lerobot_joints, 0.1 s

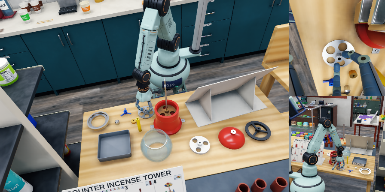R joints 37 17 131 21 20 -27, 270 -225 29, 5 -3 -100, 87 -50 5, 95, tips 0 -118 121, 21 12 147, -21 12 147. Torso joints 143. Base. Camera 1082 -255 939, -71 3 -70, 16 98 -12
{"j1.pos": 37.3, "j2.pos": 17.3, "j3.pos": 131.4, "j4.pos": 21.5, "j5.pos": 20.3, "j6.pos": -26.8, "grip.pos": 67, "thumb_x.pos": 0.0, "thumb_y.pos": -118.3, "thumb_z.pos": 121.2, "index_x.pos": 21.4, "index_y.pos": 11.7, "index_z.pos": 147.1, "middle_x.pos": -20.8, "middle_y.pos": 11.7, "middle_z.pos": 146.5, "t1.pos": 142.6, "forward.pos": 0.0, "left.pos": 0.0, "turn_left.pos": 0.0}

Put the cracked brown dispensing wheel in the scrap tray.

{"j1.pos": 37.9, "j2.pos": 11.3, "j3.pos": 131.7, "j4.pos": 18.0, "j5.pos": 24.8, "j6.pos": -21.4, "grip.pos": 67, "thumb_x.pos": 0.0, "thumb_y.pos": -119.3, "thumb_z.pos": 120.2, "index_x.pos": 21.2, "index_y.pos": 11.7, "index_z.pos": 147.5, "middle_x.pos": -20.8, "middle_y.pos": 11.9, "middle_z.pos": 146.5, "t1.pos": 142.7, "forward.pos": 0.0, "left.pos": -0.2, "turn_left.pos": 0.0}
